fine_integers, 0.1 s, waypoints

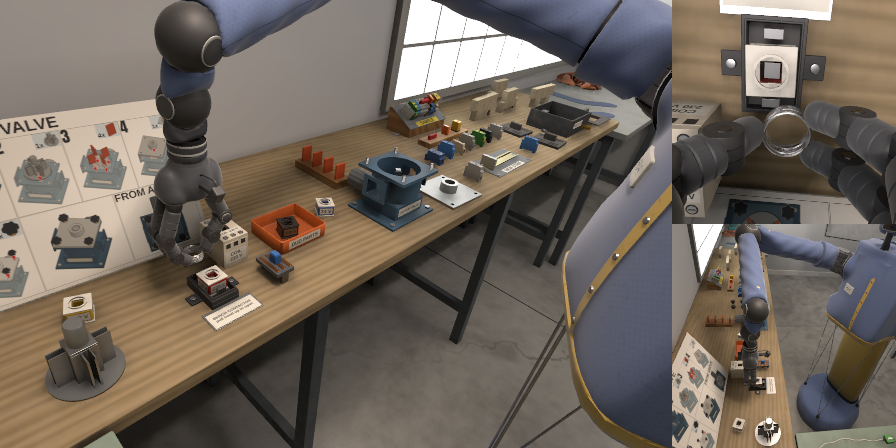R 780 40 936, 2 0 -100, 42 91 1, 25, tips 0 -25 177, 15 23 178, -15 23 178. Base. Camera 364 575 1424, 24 -81 -54, -93 -34 10
78019,3969,93560,6677,30553,125,2533,0,-2500,17650,1517,2291,17772,-1517,2275,17817,0,0,0

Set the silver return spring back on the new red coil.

74211,4233,92240,6705,30631,65,1067,0,-1685,17397,1517,1705,17592,-1517,1662,17613,-22,-27,-8
